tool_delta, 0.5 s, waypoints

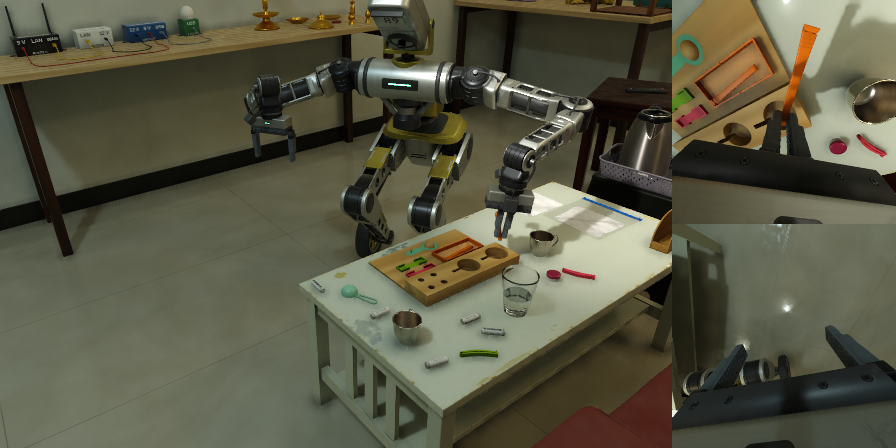R -203 572 1529, 0 100 0, -90 0 43, 110. L 410 695 1232, -11 99 -2, 98 10 -16, 9. Base. Camera 780, -2 47 88, 100 3 0

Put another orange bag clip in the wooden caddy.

R500500500 L494377536512493582498 B500500500
